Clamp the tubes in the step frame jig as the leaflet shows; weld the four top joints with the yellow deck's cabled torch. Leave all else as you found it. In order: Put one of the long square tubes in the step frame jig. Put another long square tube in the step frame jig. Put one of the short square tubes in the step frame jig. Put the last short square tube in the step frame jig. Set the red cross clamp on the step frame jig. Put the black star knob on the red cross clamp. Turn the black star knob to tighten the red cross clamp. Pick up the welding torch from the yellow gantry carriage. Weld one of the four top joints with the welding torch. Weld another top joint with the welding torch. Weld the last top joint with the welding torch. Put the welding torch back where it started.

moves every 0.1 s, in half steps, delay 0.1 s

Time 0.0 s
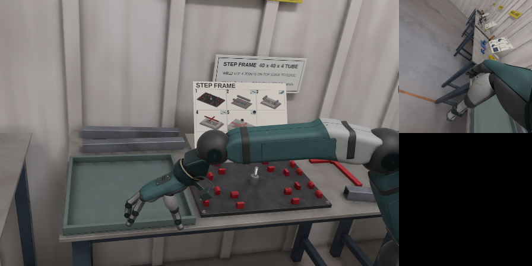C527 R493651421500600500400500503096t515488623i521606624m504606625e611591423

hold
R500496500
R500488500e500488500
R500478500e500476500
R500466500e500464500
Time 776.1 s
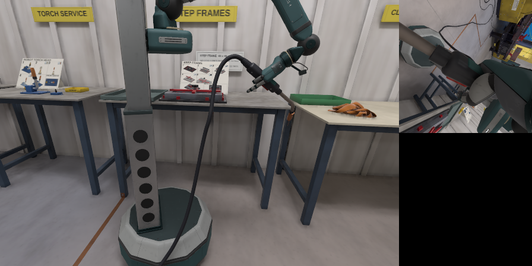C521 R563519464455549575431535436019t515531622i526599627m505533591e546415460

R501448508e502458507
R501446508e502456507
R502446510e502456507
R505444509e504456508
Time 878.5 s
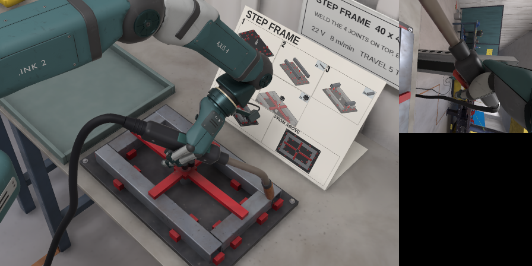C547 R490700418426567506481488403007t517530627i517564627m505540600e480604404

hold
hold
R504502498
R504514502500500510500
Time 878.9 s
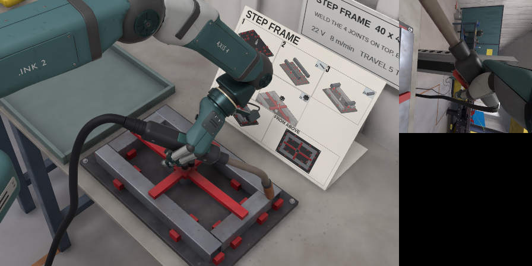C547 R490700419426567506481488403007t517530627i517564627m505540600e480605405

R504520506
R506516506500500510500
R504508500
R504498494
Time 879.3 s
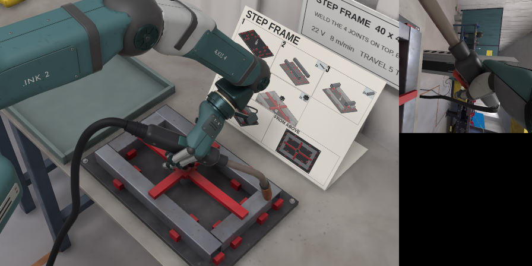C547 R490705421425566505483487402007t517530627i517564627m505540600e479612406

hold
hold
hold
Ri503487496
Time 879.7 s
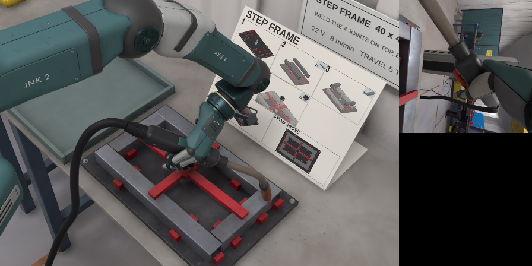C547 R490705421425566505483487402007t518530627i517564627m505540600e479612406

Ri503485495
Ri502490497
Ri500501501
Rt500509499i500505502
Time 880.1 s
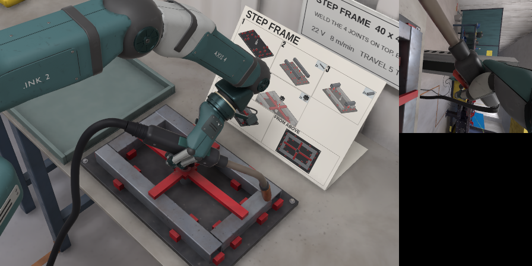C547 R490705421425566505483487402001t518530627i521552623m505540600e479612406

hold
Ri500501500
hold
hold
